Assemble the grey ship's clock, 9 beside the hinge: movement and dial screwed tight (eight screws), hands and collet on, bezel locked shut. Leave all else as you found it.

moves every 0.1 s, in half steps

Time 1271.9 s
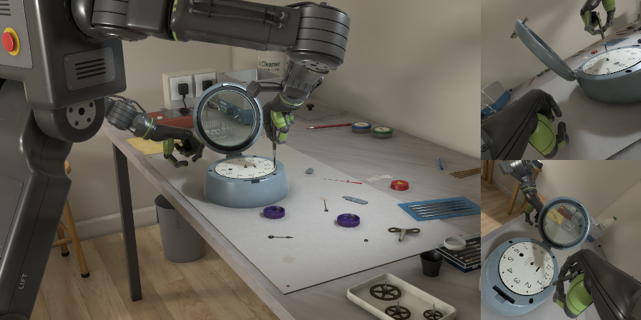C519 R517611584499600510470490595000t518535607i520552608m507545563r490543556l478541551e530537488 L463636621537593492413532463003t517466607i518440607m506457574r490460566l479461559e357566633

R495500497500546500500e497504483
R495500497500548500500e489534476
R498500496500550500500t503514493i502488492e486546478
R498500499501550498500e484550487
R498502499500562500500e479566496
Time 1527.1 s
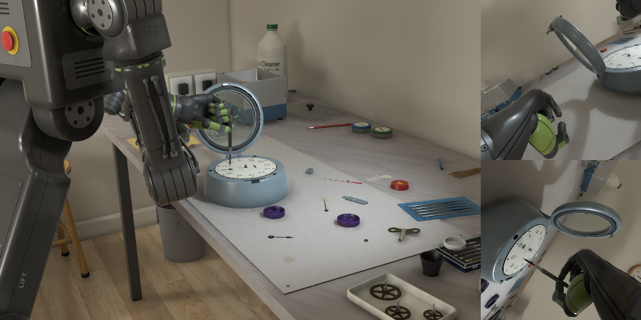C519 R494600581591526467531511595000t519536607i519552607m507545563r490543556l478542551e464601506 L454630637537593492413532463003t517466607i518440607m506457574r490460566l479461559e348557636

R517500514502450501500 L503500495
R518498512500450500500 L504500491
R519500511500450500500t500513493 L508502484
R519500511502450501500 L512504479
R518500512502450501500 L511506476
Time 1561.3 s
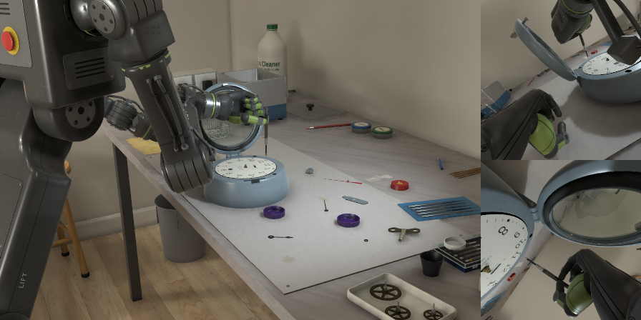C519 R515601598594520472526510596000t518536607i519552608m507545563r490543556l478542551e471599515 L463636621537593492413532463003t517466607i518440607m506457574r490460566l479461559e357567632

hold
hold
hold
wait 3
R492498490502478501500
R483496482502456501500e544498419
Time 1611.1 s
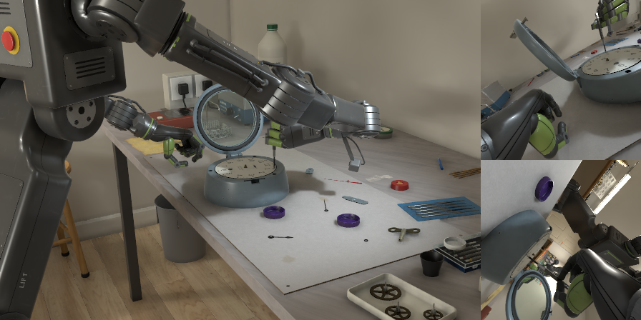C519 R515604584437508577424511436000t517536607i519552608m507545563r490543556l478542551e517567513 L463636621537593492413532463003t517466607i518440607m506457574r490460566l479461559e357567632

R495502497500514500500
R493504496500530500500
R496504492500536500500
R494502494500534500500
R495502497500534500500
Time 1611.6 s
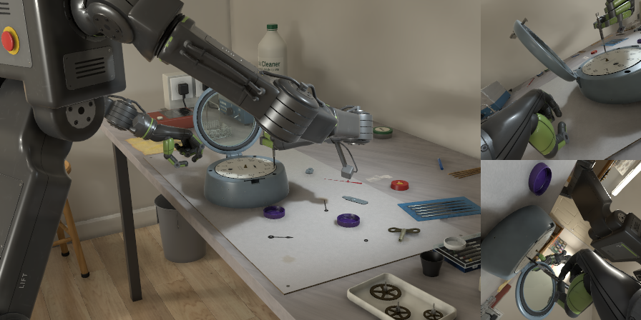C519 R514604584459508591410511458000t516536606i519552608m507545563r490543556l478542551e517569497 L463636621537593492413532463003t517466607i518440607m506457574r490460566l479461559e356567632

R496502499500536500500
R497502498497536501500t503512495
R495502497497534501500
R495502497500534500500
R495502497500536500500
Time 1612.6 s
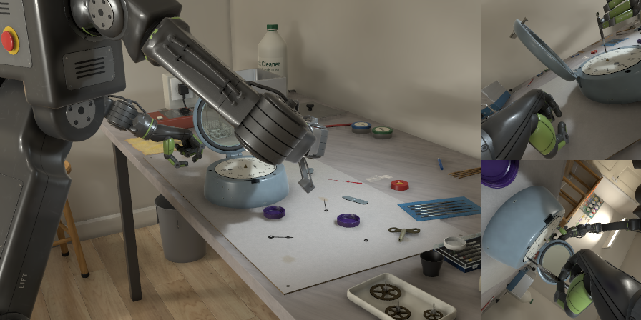C519 R515604585520508598402511519000t517536606i519552608m507545563r490543556l478542551e509569468 L463636621537593492413532463003t517466607i518440607m506457574r490460566l479461559e357567632

hold
hold
hold
hold
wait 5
R501494498
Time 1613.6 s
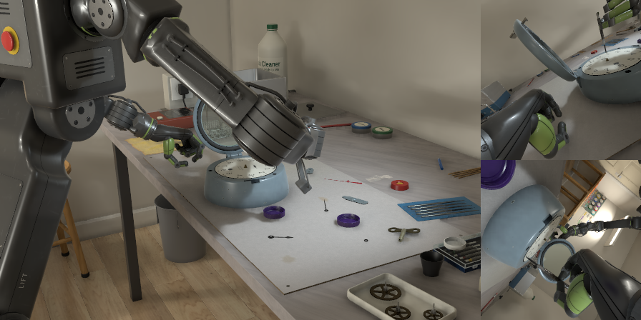C519 R515604585521508597403511520000t517536606i519552608m507545563r490543556l478542551e509569467 L463636621537593492413532463003t517466607i518440607m506457574r490460566l479461559e357567632

R503488499500496500500
R504486501500472500500
R504490498500448500500
R506494499500436500500
R503496499500436500500
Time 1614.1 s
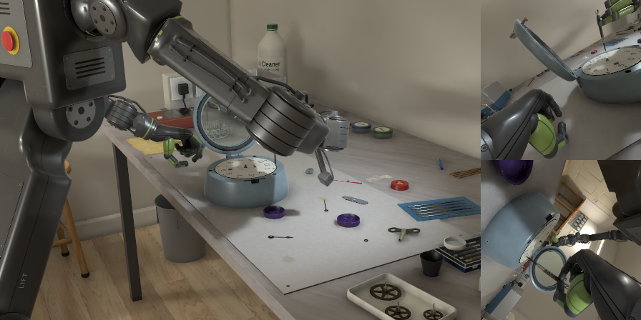C519 R516603585490508599401511489000t518536607i519552608m507545563r490543556l478542551e514568478 L463636621537593492413532463003t517466607i518440607m506457574r490460566l479461559e357567632

R500500500500460500500
R497504501500486500500
hold
hold
hold
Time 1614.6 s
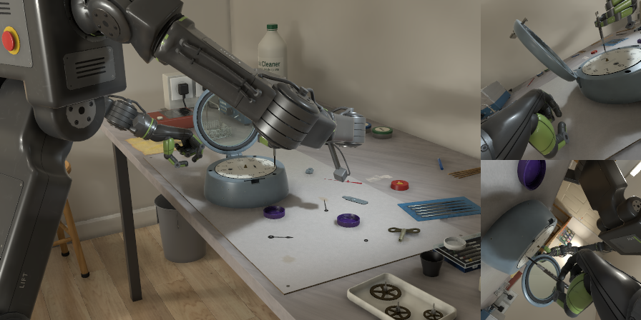C519 R515603584472508596405510471000t518536607i519552608m507545563r490543556l478542551e516569486 L463636621537593492413532463003t517466607i518440607m506457574r490460566l479461559e356567632

hold
hold
hold
hold
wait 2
R495500497
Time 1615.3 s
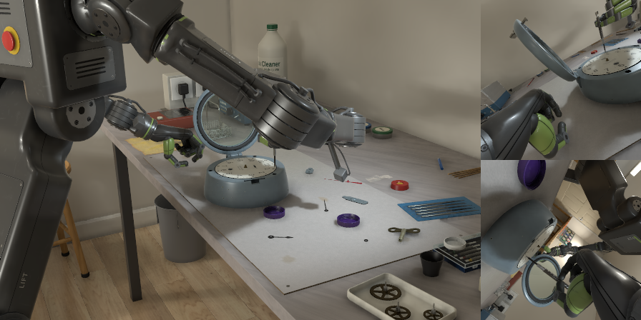C519 R515603585472508596405510471000t518536607i519552608m507545563r490543556l478542551e516569487 L463636621537593492413532463003t517466607i518440607m506457574r490460566l479461559e357567632

R493500496
hold
R496498499
hold
hold
R498498499
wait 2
R498498499
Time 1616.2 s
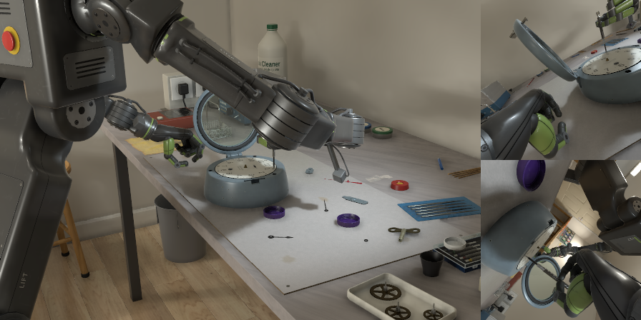C519 R515604584472508596405510471000t518536607i519552608m507545563r490543556l478542551e516569486 L463636621537593492413532463003t517466607i518440607m506457574r490460566l479461559e357567632

R498500499
hold
R497500498
hold
hold
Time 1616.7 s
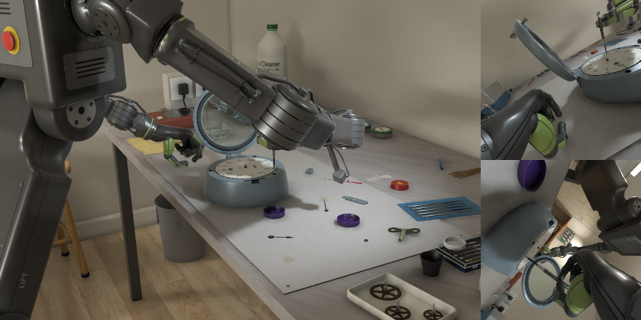C519 R515604584472508596405510471000t517536607i519552608m507545563r490543556l478542551e516569486 L463636621537593492413532463003t517466607i518440607m506457574r490460566l479461559e357567632

hold
hold
hold
hold
hold
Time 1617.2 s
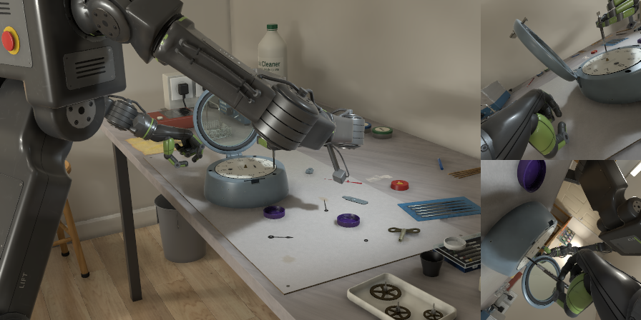C519 R515604584472508596405510471000t517536607i519552608m507545563r490543556l478542551e516569486 L463636621537593492413532463003t517466607i518440607m506457574r490460566l479461559e357567632

hold
hold
hold
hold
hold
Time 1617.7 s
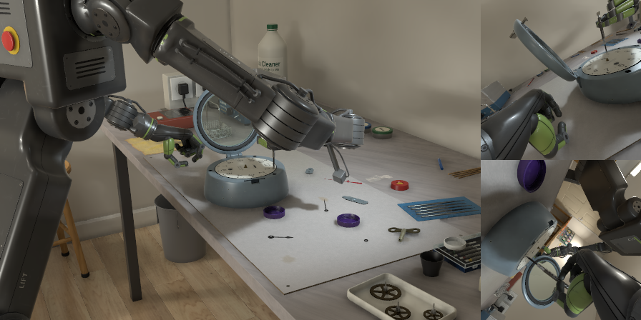C519 R515604584472508596405510471000t517536607i519552608m507545563r490543556l478542551e516569486 L463636621537593492413532463003t517466607i518440607m506457574r490460566l479461559e357567632

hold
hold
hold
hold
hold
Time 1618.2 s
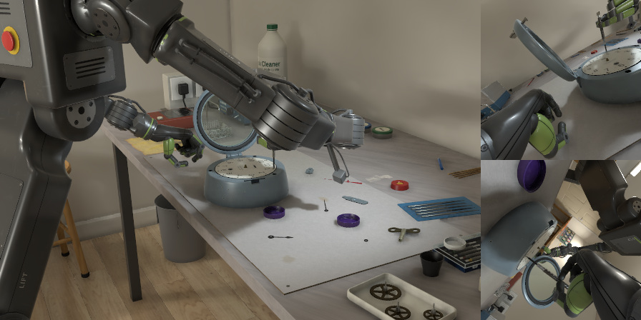C519 R515604584472508596405510471000t517536607i519552608m507545563r490543556l478542551e516569486 L463636621537593492413532463003t517466607i518440607m506457574r490460566l479461559e357567632

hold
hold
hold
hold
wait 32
R497496501
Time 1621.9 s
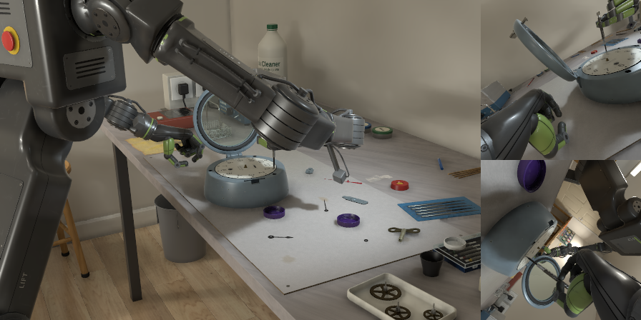C519 R515604584472508596405510471000t517536607i519552608m507545563r490543556l478542551e516569486 L463636621537593492413532463003t517466607i518440607m506457574r490460566l479461559e357567632

R497492501500504500500
R497490501500522500500
R496492499500542500500
R491494499501552498500
R493496500501550498500
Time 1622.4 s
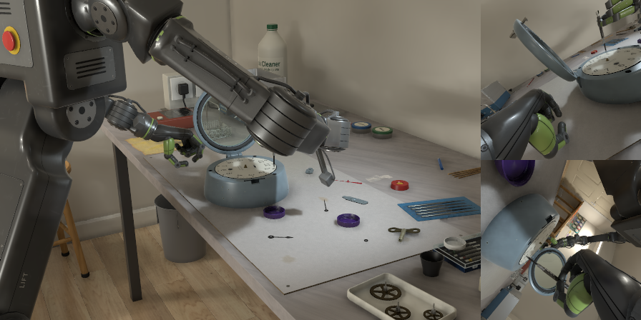C519 R515603585498508600401511497000t518536607i519552608m507545563r490543556l478542551e513568474 L463636621537593492412532463003t517466607i518440607m506457574r490460566l479461559e357567632

R496500499500530500500
R498504499500510500500
hold
hold
hold
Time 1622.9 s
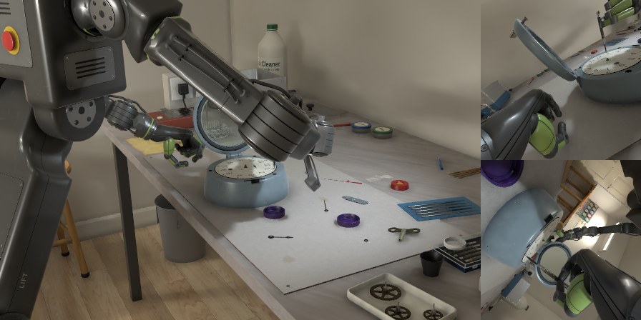C519 R515604585511508599401511510000t518536607i519552608m507545563r490543556l478542551e511568469 L463636621537593492412531463003t517466607i518440607m506457574r490460566l479461559e357567632

R497498498
hold
hold
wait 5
R497498501
R496498502
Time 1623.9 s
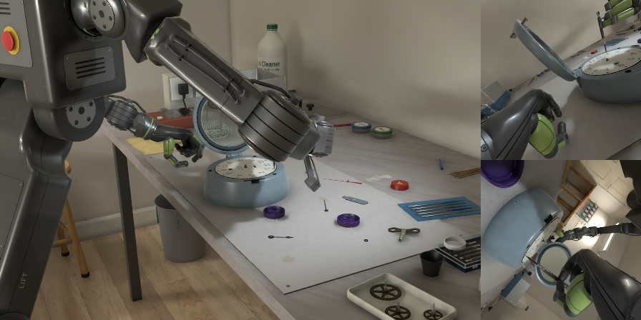C519 R515604585511508599401511510000t518536607i519552608m507545563r490543556l478542551e511568469 L463636621537593492413532463003t517466607i518440607m506457574r490460566l479461559e357567632

hold
R497500501
hold
R497500498
hold
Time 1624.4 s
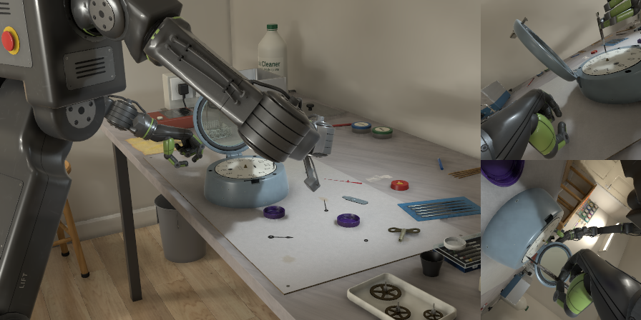C519 R515604585511508599401511510000t518536607i519552608m507545563r490543556l478542551e511568470 L463636621537593492413532463003t517466607i518440607m506457574r490460566l479461559e357567632

hold
hold
hold
hold
hold
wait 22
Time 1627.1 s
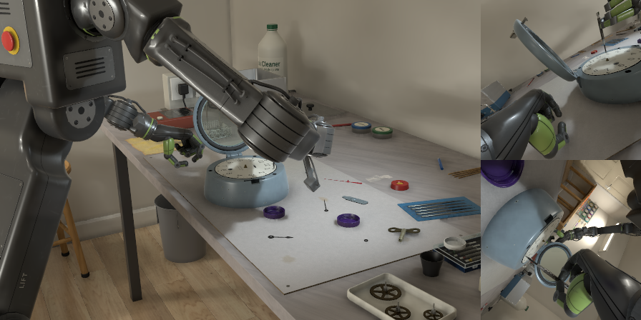C519 R515604585511508599401511510000t517536607i519552608m507545563r490543556l478542551e511568470 L463636621537593492413532463003t517466607i518440607m506457574r490460566l479461559e357567632

hold
hold
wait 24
R497498498
hold
hold
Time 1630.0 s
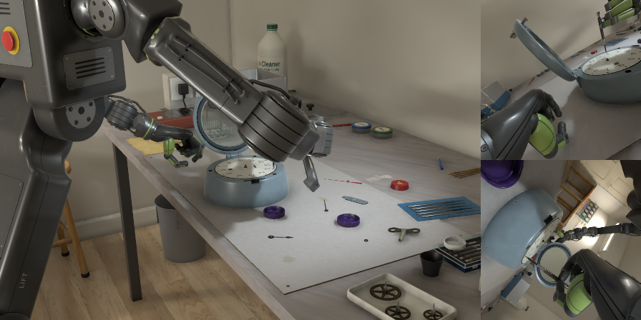C519 R515604585511508599401511510000t518536607i519552608m507545563r490543556l478542551e510568469 L463636621537593492413532463003t517466607i518440607m506457574r490460566l479461559e357567632

R498498499
hold
hold
hold
hold
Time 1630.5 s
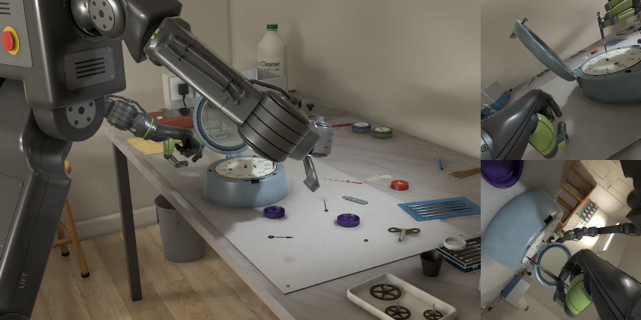C519 R515604585511508599401511510000t518536607i519552608m507545563r490543556l478542551e510568469 L463636621537593492413532463003t517466607i518440607m506457574r490460566l479461559e357567632

hold
hold
hold
hold
hold
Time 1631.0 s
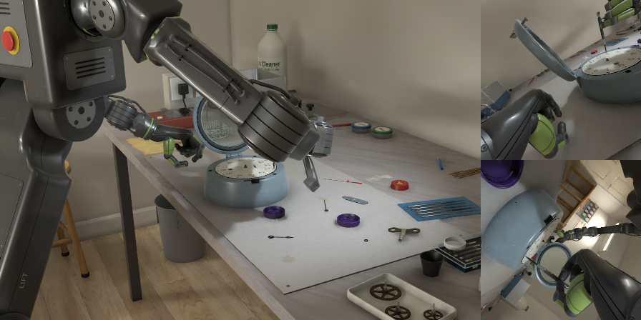C519 R515604585511508599401511510000t517536607i519552608m507545563r490543556l478542551e511568469 L463636621537593492413532463003t517466607i518440607m506457574r490460566l479461559e357567632

hold
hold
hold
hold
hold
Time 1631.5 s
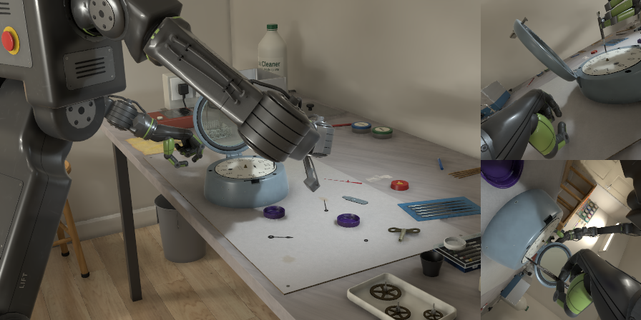C519 R515604585511508599401511510000t517536607i519552608m507545563r490543556l478542551e511568469 L463636621537593492413532463003t517466607i518440607m506457574r490460566l479461559e357567632

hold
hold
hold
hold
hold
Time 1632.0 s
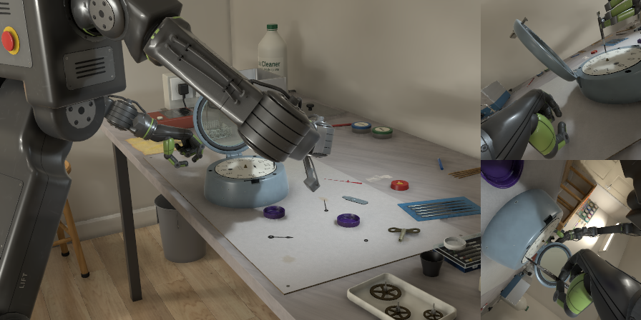C519 R515604585511508599401511510000t517536607i519552608m507545563r490543556l478542551e511568469 L463636621537593492413532463003t517466607i518440607m506457574r490460566l479461559e357567632

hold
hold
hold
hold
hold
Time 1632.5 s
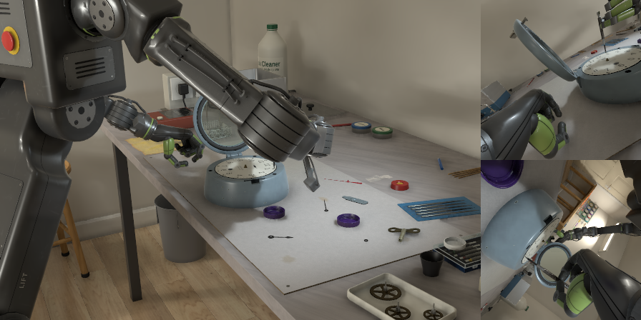C519 R515604585511508599401511510000t517536607i519552608m507545563r490543556l478542551e511568469 L463636621537593492413532463003t517466607i518440607m506457574r490460566l479461559e357567632

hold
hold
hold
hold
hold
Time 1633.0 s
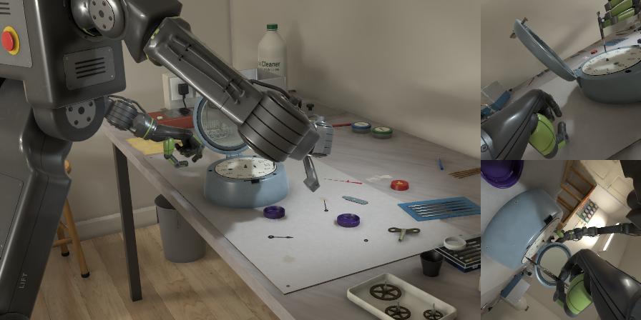C519 R515604585511508599401511510000t517536607i519552608m507545563r490543556l478542551e511568469 L463636621537593492413532463003t517466607i518440607m506457574r490460566l479461559e357567632

R501498498497500505500
R506498499496500509500
hold
hold
hold
hold
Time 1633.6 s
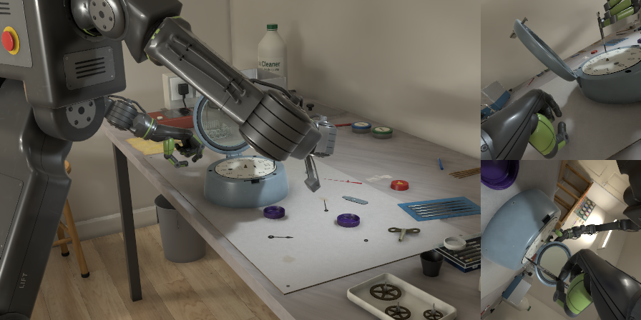C519 R516604584511510599401507510000t517536607i519552608m507545563r490543556l478542551e511568470 L463636621537593492413532463003t517466607i518440607m506457574r490460566l479461559e357567632

hold
hold
hold
hold
hold
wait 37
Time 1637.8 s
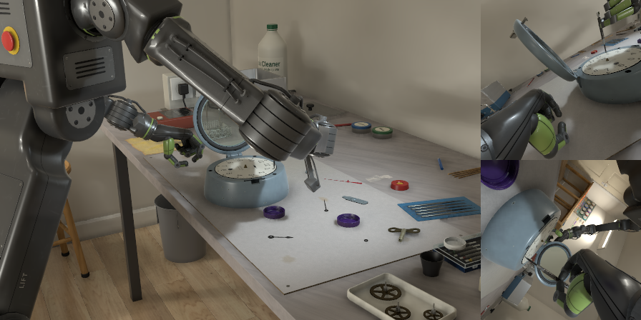C519 R516604585511510599401507510000t517536607i519552608m507545563r490543556l478542551e511568470 L463636621537593492413532463003t517466607i518440607m506457574r490460566l479461559e357567632

hold
hold
hold
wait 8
R498496499
R498494499
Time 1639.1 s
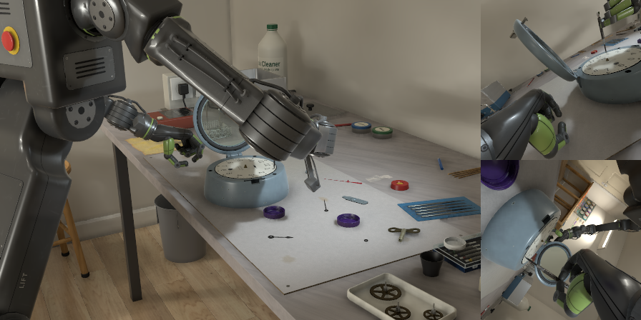C519 R516604584511511599401507510000t518536607i519552608m507545563r490543556l478542551e511568470 L463636621537593492413532463003t517466607i518440607m506457574r490460566l479461559e357567632

R497494501
R497496501497500501500
hold
hold
hold
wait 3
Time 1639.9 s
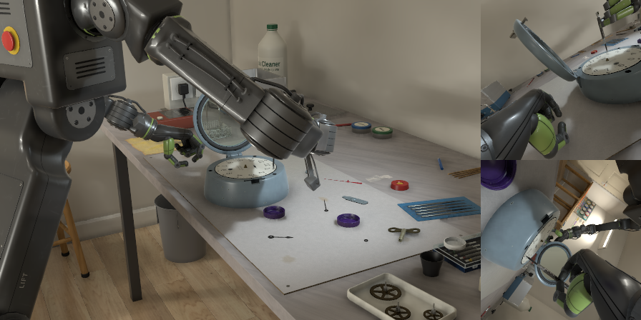C519 R516604585511512599401506510000t518536607i519552608m507545563r490543556l478542551e511567470 L463636621537593492413532463003t517466607i518440607m506457574r490460566l479461559e357567632

R498494503497476498500
R497492508493452496500
R500494507495444497500
R501496503496442499500
R500498500498442499500
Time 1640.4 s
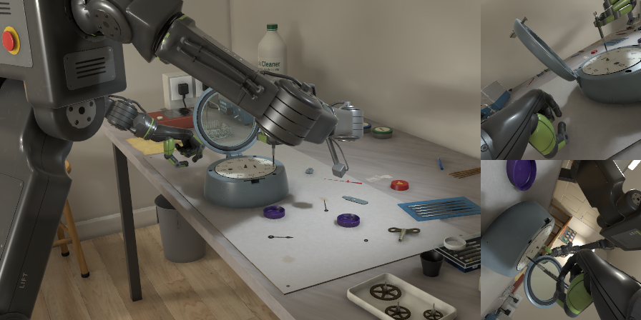C519 R515603585468515593406508466000t518536607i519552608m507545563r490543556l478542551e517567486 L463636621537593492412531463003t517466607i518440607m506457574r490460566l479461559e357567632

R499500502500446500500
R497500501500466500500
hold
hold
hold
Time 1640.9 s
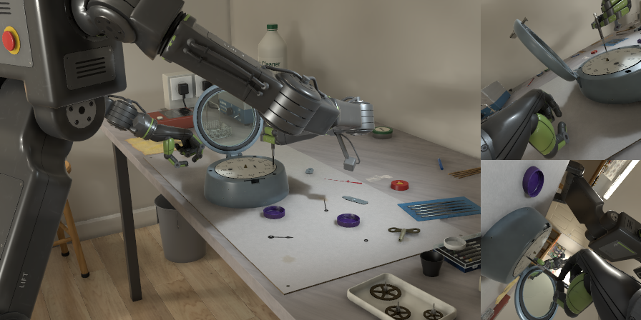C519 R514604585450515585415508448000t518536607i519552608m507545563r490543556l478542551e519567501 L463636621537593492413532463003t517466607i518440607m506457574r490460566l479461559e356567632

hold
hold
hold
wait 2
R497498501
R499500502
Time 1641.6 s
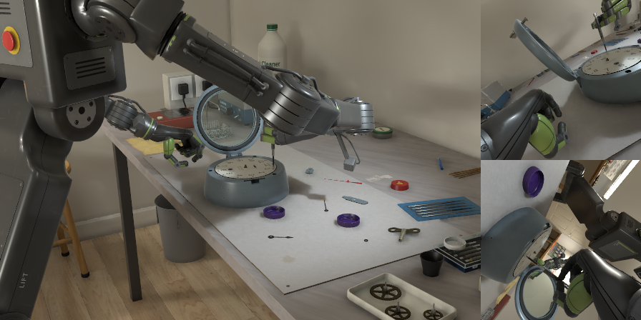C519 R514604585450515585415508448000t518536607i519552608m507545563r490543556l478542551e518567501 L463636621537593492413532463003t517466607i518440607m506457574r490460566l479461559e356567632

hold
hold
hold
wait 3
R498498499500502500500
R498500499500506500500
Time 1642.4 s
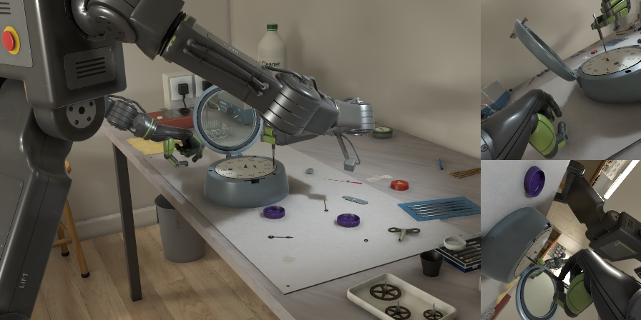C519 R514604586450515585414508449000t518536607i519552608m507545563r490543556l478542551e518567501 L463636621537593492413532463003t517466607i518440607m506457574r490460566l479461559e356567632

hold
hold
hold
R497500501
hold
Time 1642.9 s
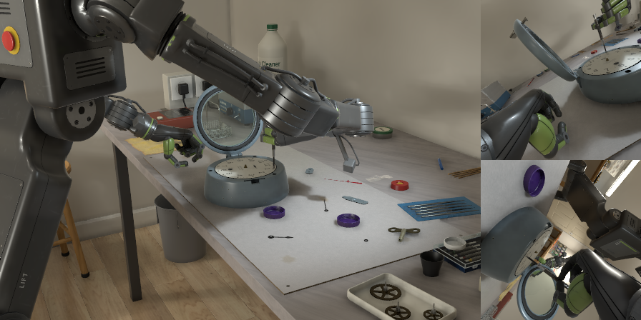C519 R514604586452515586413508451000t518536607i519552608m507545563r490543556l478542551e518568500 L463636621537593492413532463003t517466607i518440607m506457574r490460566l479461559e356567632

hold
hold
hold
hold
hold
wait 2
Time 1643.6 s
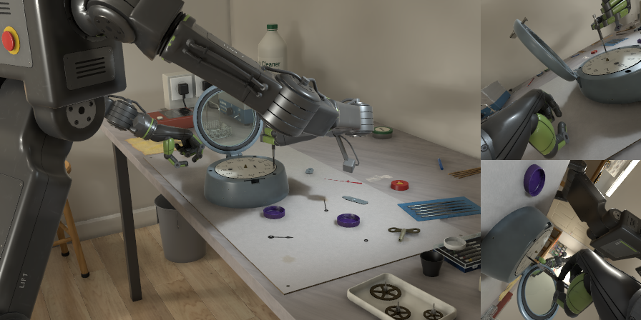C519 R514604586452515586413508451000t518536607i519552608m507545563r490543556l478542551e518568500 L463636621537593492413532463003t517466607i518440607m506457574r490460566l479461559e357567632

hold
hold
hold
R498498499
R499498502
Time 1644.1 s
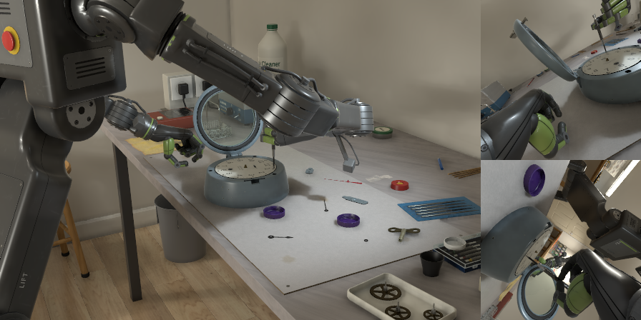C519 R514604586452515586413508451000t518536607i519552608m507545563r490543556l478542551e518568500 L463636621537593492413532463003t517466607i518440607m506457574r490460566l479461559e357567632

hold
hold
hold
hold
hold
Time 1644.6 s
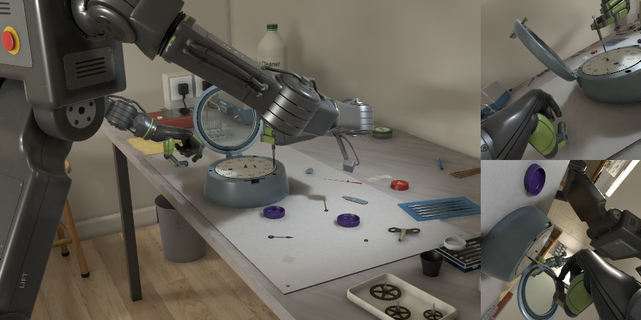C519 R514604586452515586413508451000t518536607i519552608m507545563r490543556l478542551e518568501 L463636621537593492413532463003t517466607i518440607m506457574r490460566l479461559e357567632

hold
hold
hold
hold
hold
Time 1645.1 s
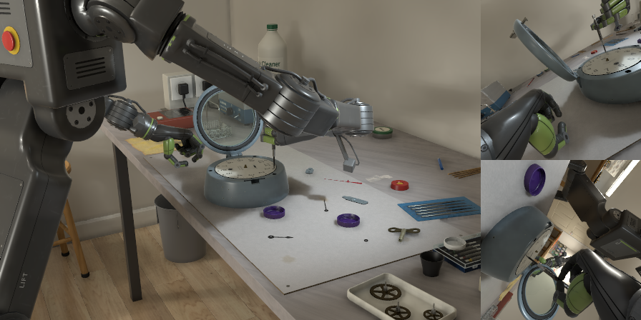C519 R514604586452515586413508451000t518536607i519552608m507545563r490543556l478542551e518568501 L463636621537593492413532463003t517466607i518440607m506457574r490460566l479461559e357567632

hold
hold
hold
hold
hold
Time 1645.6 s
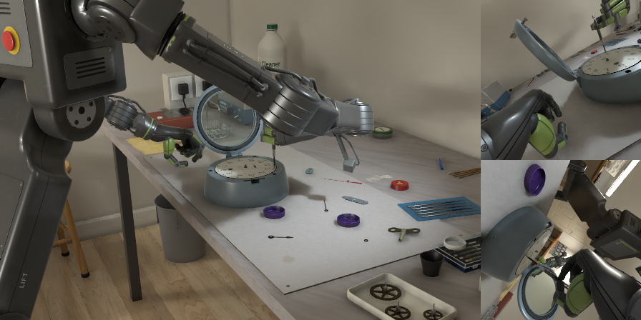C519 R514604586452515586413508451000t518536607i519552608m507545563r490543556l478542551e518568501 L463636621537593492413532463003t517466607i518440607m506457574r490460566l479461559e356567632

R498498499
hold
hold
hold
R498496499
R497494498
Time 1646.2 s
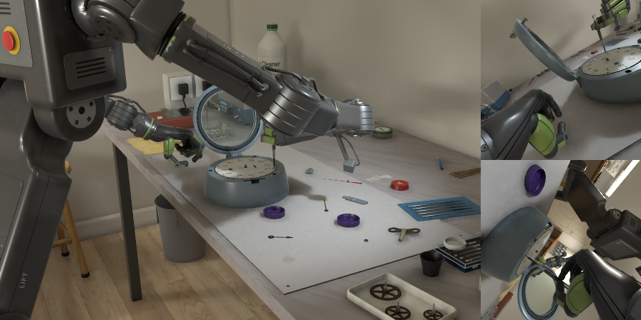C519 R514604586452515586413508451000t518536607i519552608m507545563r490543556l478542551e518568501 L463636621537593492413532463003t517466607i518440607m506457574r490460566l479461559e357567632

hold
R495496497
R495496497
hold
R498498496
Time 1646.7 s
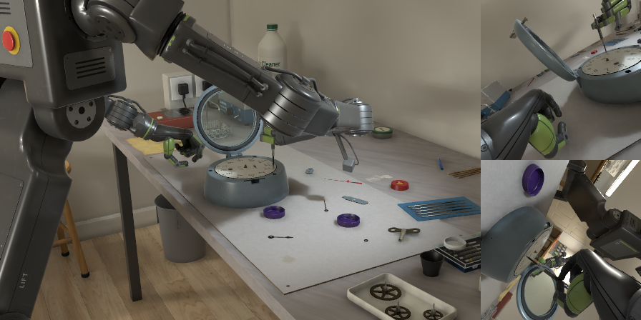C519 R514604586452515586413508451000t518536607i519552608m507545563r490543556l478542551e518568500 L463636621537593492413532463003t517466607i518440607m506457574r490460566l479461559e356567632

hold
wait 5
R497498501
hold
R499498502
hold
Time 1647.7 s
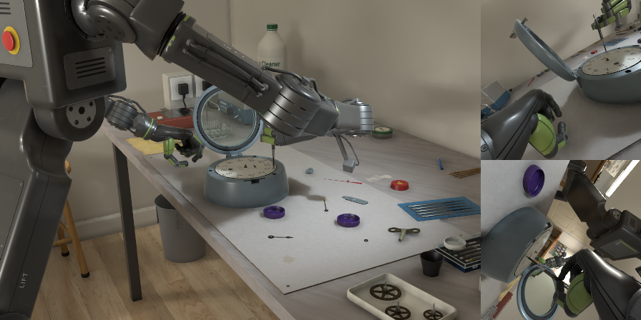C519 R514604586452515586413508451000t518536607i519552608m507545563r490543556l478542551e518568500 L463636621537593492413532463003t517466607i518440607m506457574r490460566l479461559e356567632

R497500501
hold
R498498499
R500498500
hold
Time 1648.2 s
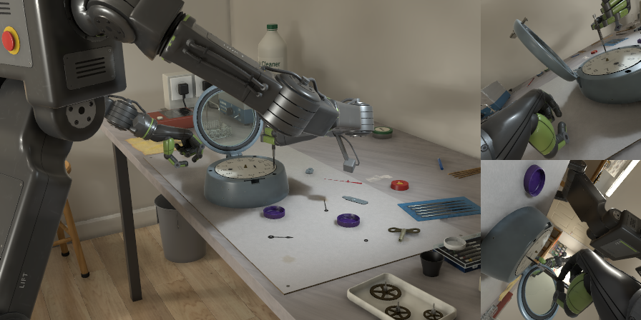C519 R514604586452515586413508451000t518536607i519552608m507545563r490543556l478542551e518568500 L463636621537593492413532463003t517466607i518440607m506457574r490460566l479461559e356567632

R499498502
hold
hold
R497496498
R497494498
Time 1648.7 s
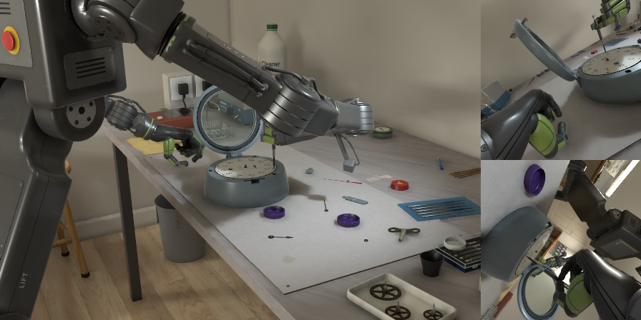C519 R514604586452515586413508451000t518536607i519552608m507545563r490543556l478542551e518568501 L463636621537593492413532463003t517466607i518440607m506457574r490460566l479461559e357567632

R497494498
R495496497i504484485
R496498495
hold
R497498498
hold
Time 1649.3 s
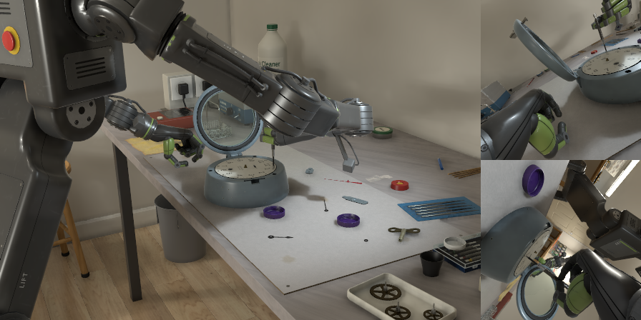C519 R514604585452515586413508451000t518536607i519552608m507545563r490543556l478542551e518568500 L463636621537593492413532463003t517466607i518440607m506457574r490460566l479461559e356567632

hold
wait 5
R500498500
hold
R497500501
hold
